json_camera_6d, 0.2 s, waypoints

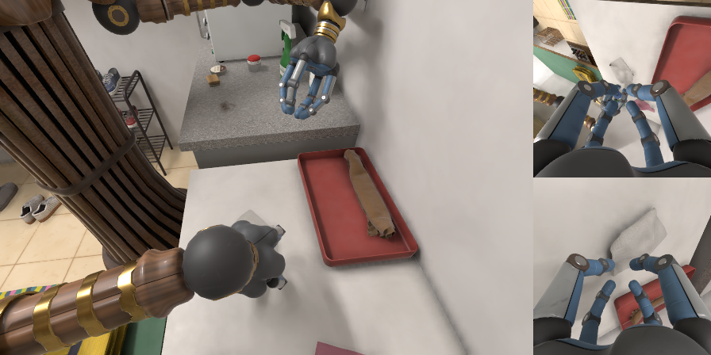R -15 177 556, 15 28 95, 69 -72 11, 44, tips 0 -32 179, 32 0 179, 0 32 179, -32 0 178. L 76 -178 648, -36 91 20, 48 0 88, 29, tips 0 24 179, 24 0 179, 0 -24 179, -24 0 179. Base. Camera 1419, -5 -68 -74
{"right": {"position": [-0.015, 0.177, 0.556], "rotation": [-0.710, -0.638, 0.298, 0.689, -0.717, 0.107], "gripper": 0.044, "thumb": [0.000, -0.032, 0.179], "index": [0.032, 0.000, 0.179], "middle": [0.000, 0.032, 0.179], "ring": [-0.032, 0.000, 0.178]}, "left": {"position": [0.076, -0.178, 0.648], "rotation": [-0.798, -0.415, 0.437, 0.480, 0.001, 0.878], "gripper": 0.029, "thumb": [0.000, 0.024, 0.179], "index": [0.024, 0.000, 0.179], "middle": [0.000, -0.024, 0.179], "ring": [-0.024, 0.000, 0.179]}, "base": [0.000, 0.000, 0.000]}

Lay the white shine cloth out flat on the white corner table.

{"right": {"position": [-0.016, 0.174, 0.560], "rotation": [-0.694, -0.651, 0.307, 0.703, -0.705, 0.096], "gripper": 0.045, "thumb": [0.000, -0.032, 0.179], "index": [0.033, 0.000, 0.179], "middle": [0.000, 0.032, 0.179], "ring": [-0.032, 0.000, 0.178]}, "left": {"position": [0.076, -0.178, 0.648], "rotation": [-0.798, -0.415, 0.437, 0.479, 0.002, 0.878], "gripper": 0.029, "thumb": [0.000, 0.025, 0.179], "index": [0.025, 0.000, 0.179], "middle": [0.000, -0.025, 0.179], "ring": [-0.024, 0.000, 0.179]}, "base": [0.000, 0.000, 0.000]}
